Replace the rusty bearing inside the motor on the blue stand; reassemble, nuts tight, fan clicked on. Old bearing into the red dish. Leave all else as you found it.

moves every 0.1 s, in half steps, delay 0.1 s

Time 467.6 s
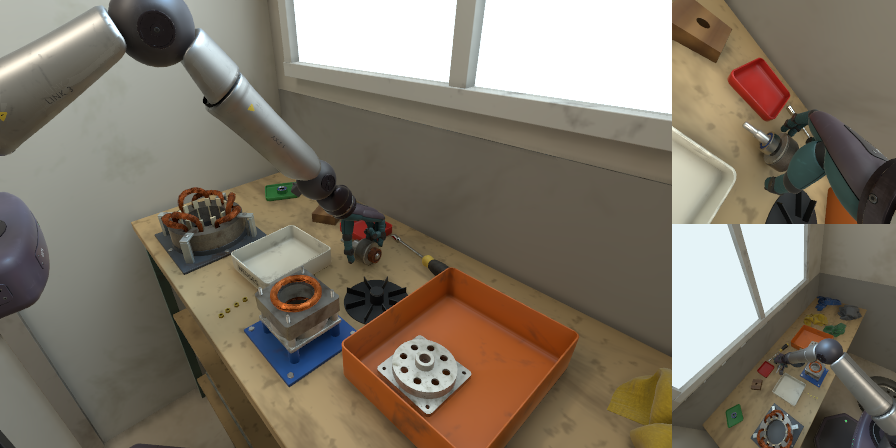C531 R511625432509599489570502572077t515501624i524593626m506593626r490540566l478539560e444505382

R523492484570500569500
R524500482578500575500
R522506477578502575500
R516512479569502566500
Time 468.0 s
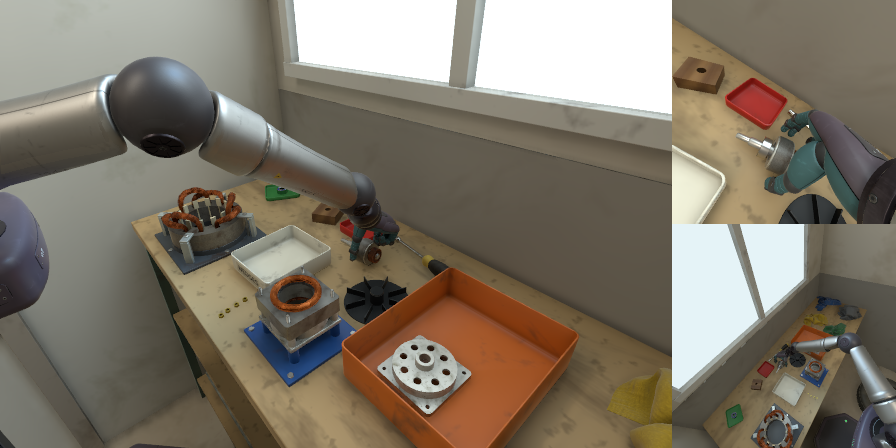C531 R512624432476595520569502572077t515501624i524593626m506593626r490540566l478539560e454526349

R508512482554502551500
R501510487534502531500
hold
hold
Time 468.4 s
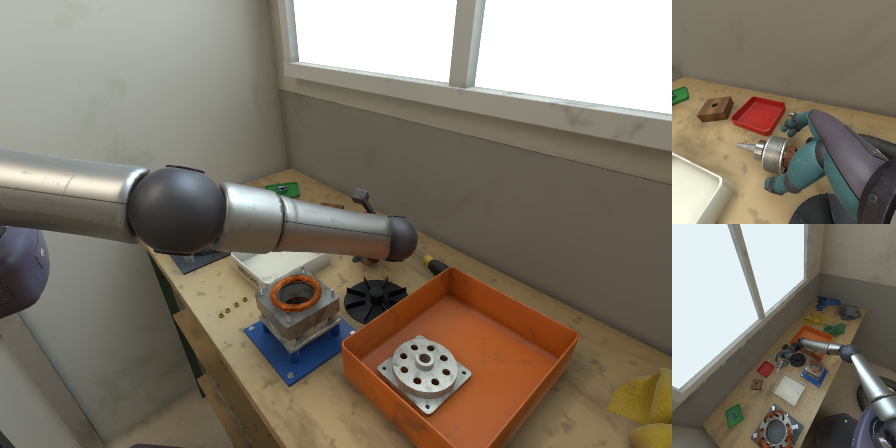C531 R514625430451574547570501572077t515501624i524593626m506593626r490540566l478539560e454550344

hold
hold
R497498501
R497498501500498500500t500505500i500497500m500495500
